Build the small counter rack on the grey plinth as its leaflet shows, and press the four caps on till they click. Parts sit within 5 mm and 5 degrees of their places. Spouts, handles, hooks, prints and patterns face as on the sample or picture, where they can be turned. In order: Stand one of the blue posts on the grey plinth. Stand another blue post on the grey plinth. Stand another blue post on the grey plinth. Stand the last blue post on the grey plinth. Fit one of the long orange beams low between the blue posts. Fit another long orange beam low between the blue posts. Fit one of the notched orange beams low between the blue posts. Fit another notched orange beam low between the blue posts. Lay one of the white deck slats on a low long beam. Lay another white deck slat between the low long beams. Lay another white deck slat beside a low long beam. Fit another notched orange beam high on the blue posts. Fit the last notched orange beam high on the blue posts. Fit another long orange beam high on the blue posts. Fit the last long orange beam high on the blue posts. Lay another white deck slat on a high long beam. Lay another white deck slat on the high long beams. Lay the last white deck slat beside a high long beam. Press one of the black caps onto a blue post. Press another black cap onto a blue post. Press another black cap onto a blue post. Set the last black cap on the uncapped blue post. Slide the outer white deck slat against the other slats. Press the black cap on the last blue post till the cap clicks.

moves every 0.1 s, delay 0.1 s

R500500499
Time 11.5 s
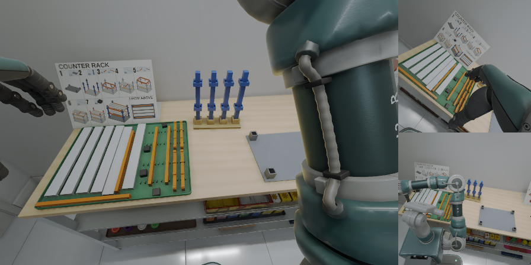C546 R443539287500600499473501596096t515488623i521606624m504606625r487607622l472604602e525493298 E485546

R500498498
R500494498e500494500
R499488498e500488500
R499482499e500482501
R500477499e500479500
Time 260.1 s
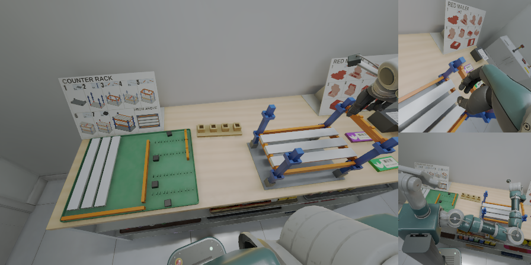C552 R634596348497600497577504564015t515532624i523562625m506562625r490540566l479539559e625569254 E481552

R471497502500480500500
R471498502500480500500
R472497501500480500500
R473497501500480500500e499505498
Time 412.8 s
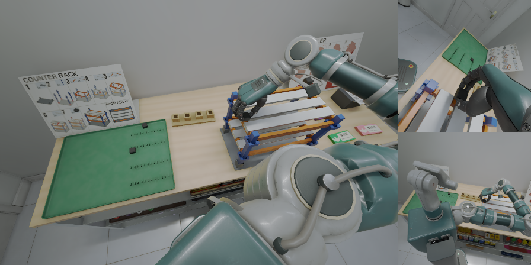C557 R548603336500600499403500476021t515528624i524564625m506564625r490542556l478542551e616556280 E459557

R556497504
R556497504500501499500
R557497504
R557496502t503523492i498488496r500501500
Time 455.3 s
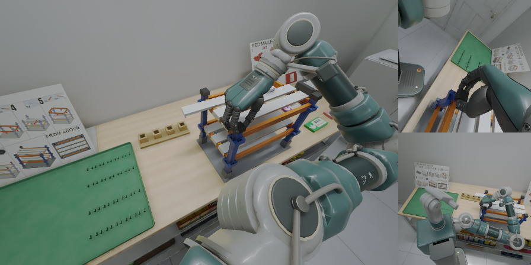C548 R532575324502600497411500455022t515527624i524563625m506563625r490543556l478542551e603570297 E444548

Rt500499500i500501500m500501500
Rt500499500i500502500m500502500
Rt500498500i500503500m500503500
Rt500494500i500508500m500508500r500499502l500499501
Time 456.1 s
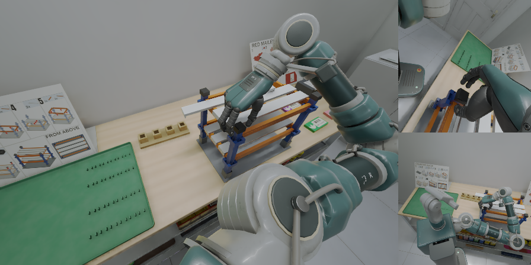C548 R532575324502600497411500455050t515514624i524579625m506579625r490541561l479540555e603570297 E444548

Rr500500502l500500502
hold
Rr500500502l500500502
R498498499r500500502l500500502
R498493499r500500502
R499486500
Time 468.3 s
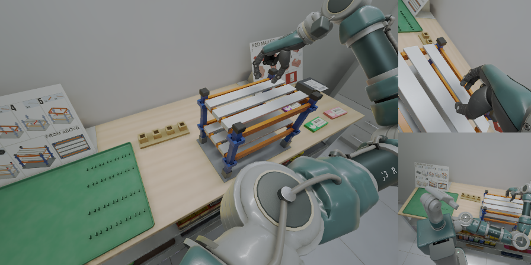C548 R558564367501600498416502553037t515521624i524573625m506573625r490540566l479539559e605557294 E444548

R482499471500480500500
R482499471500480500500
R481498471500480500500
R481498472499480500500
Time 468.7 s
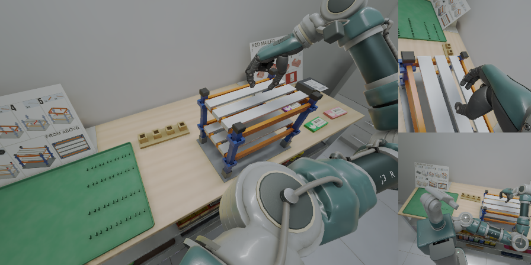C548 R552564357501600499405502531038t515521624i524573625m506573625r490540566l478539560e605559293 E444548

R481499472499480500500e497507507
R481499472500480500500
R481499471500480501500
R481498471499480500500
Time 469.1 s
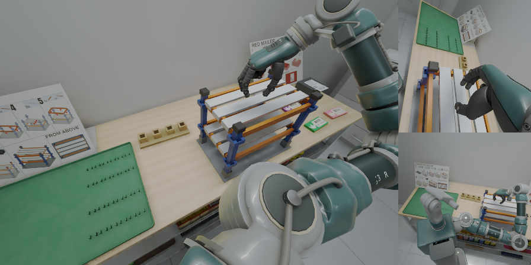C548 R545563345501600499400501503038t515521624i524573625m506573625r490540566l478539560e605562294 E444548

R481499471499480500500
R481499472500480500500
R481499472500481500500
R482498472500481500500
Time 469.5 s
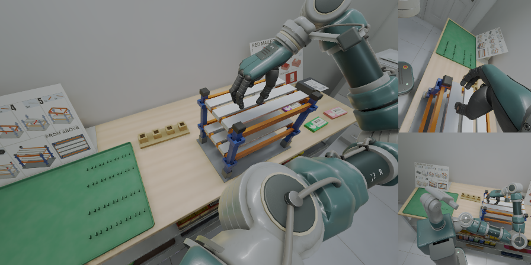C548 R537563333501600499404501472038t515521624i524573625m506573625r490540566l478539560e603562298 E444548

R484503476499483500500
R487510481499487500500
R491515488499492500500
R496516494e501510495
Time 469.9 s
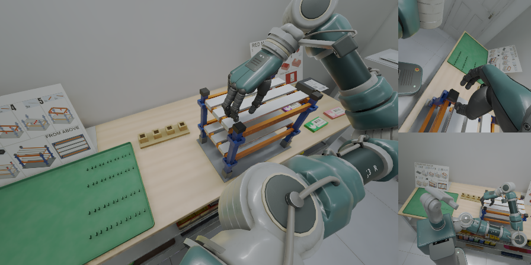C548 R532566325502600499411501454038t515521624i524573625m506573625r490540566l478539560e603563299 E444548

R498513498500499500500e502508494
R499507499
hold
hold
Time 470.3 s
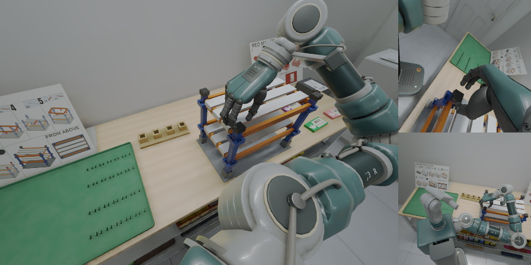C548 R532570324501600499412501453038t515521624i524573625m506573625r490540566l478539560e603565298 E444548

hold
R499504499
R499509499500500501500
R499511499
R500511499
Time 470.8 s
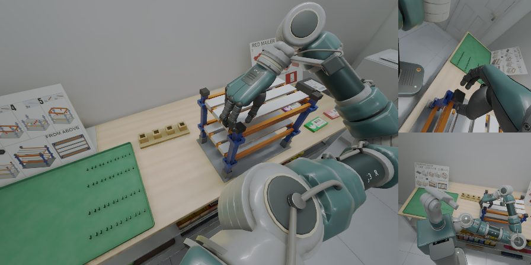C548 R532572324501600499412500453038t515521624i524573625m506573625r490540566l478539560e603566297 E444548

R499507500
hold
hold
Rt500502500i500498500m500498500
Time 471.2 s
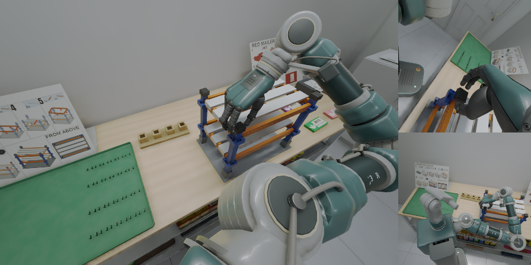C548 R532574324500600499412500453038t515521624i524573625m506573625r490540566l478539560e604567295 E444548

Rt500504500i500496500m500495500
Ri500496500
R499500499t500504500i500496500m500495500
Ri500496500m500495500
Rt500503500i500496500m500495500
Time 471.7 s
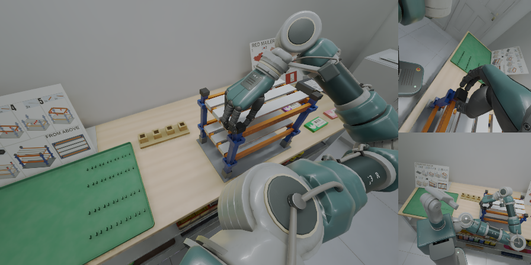C548 R532574324500600499412500453029t515525624i524569625m506568625r490540566l478539560e604567295 E444548

Rt500503500i500496500m500495500
Rt500499500i500496500m500501500
Rt500501500i500499500m500499500
Rt501516496i499494498m500492497r500500498l501500499
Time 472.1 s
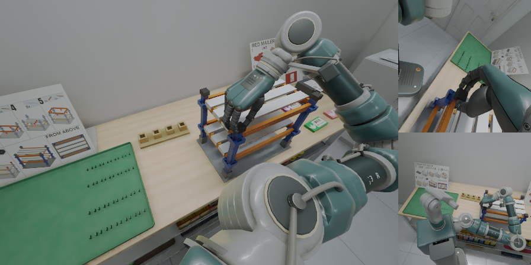C548 R532574324500600499412500453024t515525624i524565625m506565626r490540566l478539560e604567295 E444548

Rt503530490i498488496m499485494r500500497l501500497
Rt504538483i497482493m499481491r500500497
Rr500500497l501500497
R499504499i498481493m499480491r500500497
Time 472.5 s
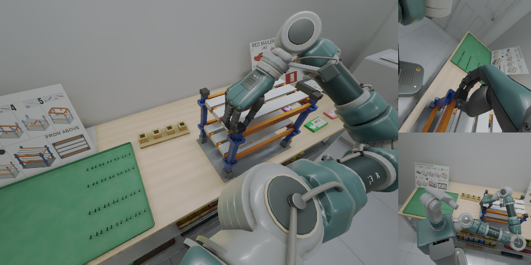C548 R532574324500600499412500453020t516529624i523564625m506564625r490540563l479539557e604567295 E444548

R499508499t504536484r500500497l500500498
R499511499r500500497l500500498
R499514500
R499513501m499481491r500501497l500501498
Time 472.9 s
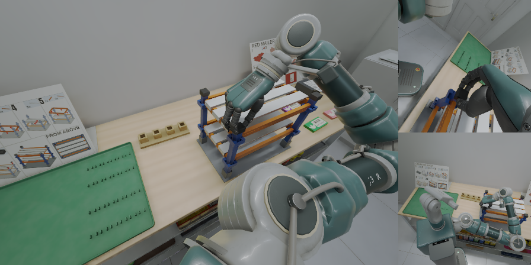C548 R532576324500600499412499453020t516529624i524564625m506563625r490540559l479539554e604567295 E444548

hold
hold
Rr500501499l500501499
hold
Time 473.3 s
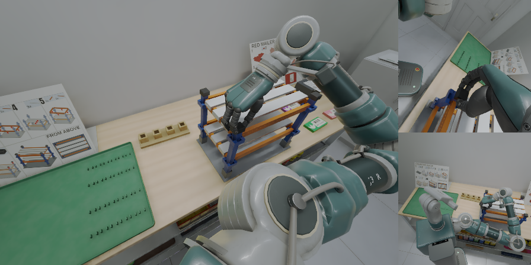C548 R532576325499600499412499453020t516528624i524563625m506563624r490541557l478541552e604567295 E444548

R500508500
R500503500r499501499l500501499
R499500500
R499498500t503529489i497486495m499486494
Rt501510498i499495499m500495498r501500500l500499500
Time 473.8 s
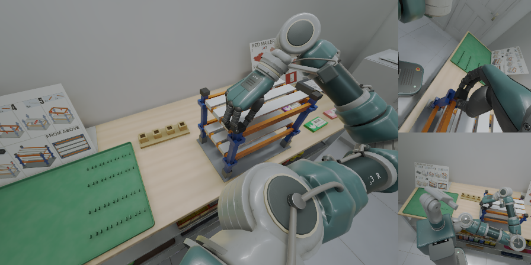C548 R532575325500600499412499453020t516528624i524564625m506563625r490542556l478542551e604567295 E444548

R499499498t500499500i501500500m500500499r501499501l500499501
R498499498t500499500i501501500m500501500
Rt500499500i500502500m500501500
Rt500499500i500502500m500502500
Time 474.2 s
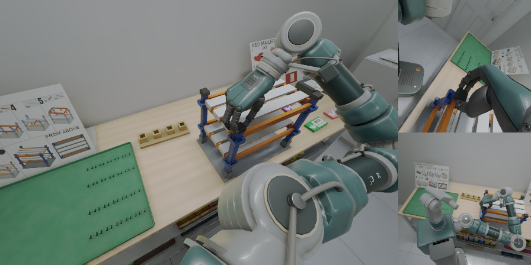C548 R532575324500600499412500453025t516525624i525565625m506565625r491541557l478541552e604566295 E444548

Rt500495500i500505500m500506500r500500501l501500501
Rt500493500i500508500m500508500r500499504l501498503
Rm500507500l501498503
Rt500498500i499504500r499499506l501498503
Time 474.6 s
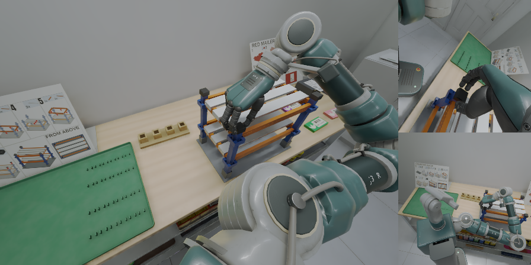C548 R532575324500600499412500453034t515521624i524571625m506571625r491541559l478540553e604566295 E444548

Rl500500504
Rr500501503
R499499499r500500502l500500503
R499494499r500500502e498501504
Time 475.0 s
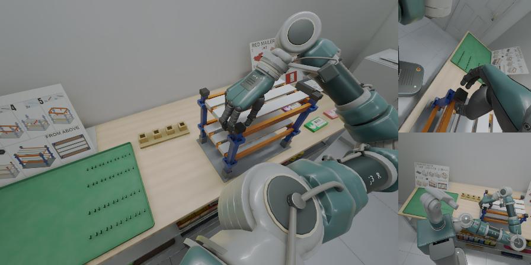C548 R532575324500600499412500453040t515519624i524575625m506574625r490540565l478539558e604566295 E444548

R499486499e497498508
R497473499e496493514
R495462496e493487521
R486457489e489484528
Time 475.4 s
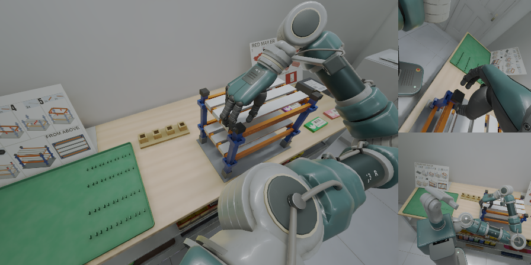C548 R532567324500600499412500453040t515519624i524575625m506574625r490540566l478539559e602564300 E444548

R476458482e485483533
R471463478
R471470478
R478479483499500500500
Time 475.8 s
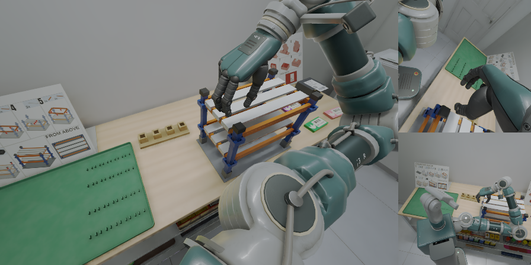C548 R525552318501600499412500453040t515519624i524575625m506574625r490540566l478539559e597559310 E444548

R485487488
R493494494
hold
hold
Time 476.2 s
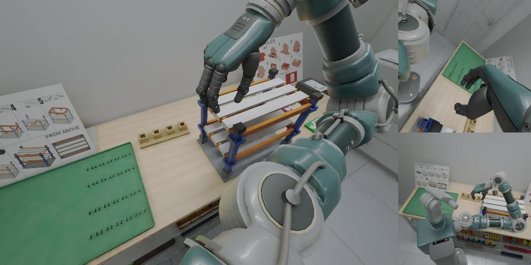C548 R519546314501600499412500453040t515519624i524575625m506574625r490540566l478539559e592555318 E444548

hold
hold
hold
hold
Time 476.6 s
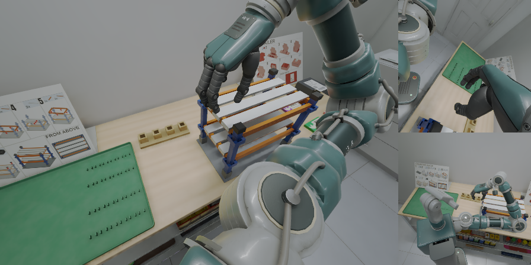C548 R518546314501600499412500453040t515519624i524575625m506574625r490540566l478539559e592555318 E444548

hold
hold
hold
hold
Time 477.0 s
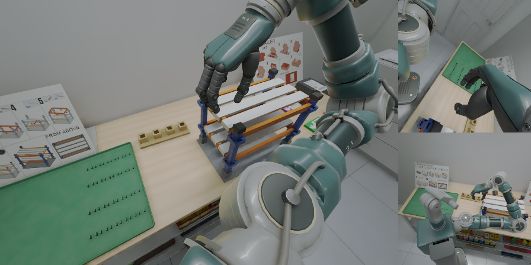C548 R519546314501600499412500453040t515519624i524575625m506574625r490540566l478539559e592555318 E444548

hold
hold
hold
hold
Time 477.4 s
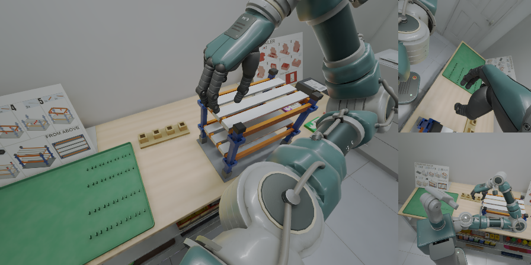C548 R519546314501600499412500453040t515519624i524575625m506574625r490540566l478539559e592555318 E444548

done
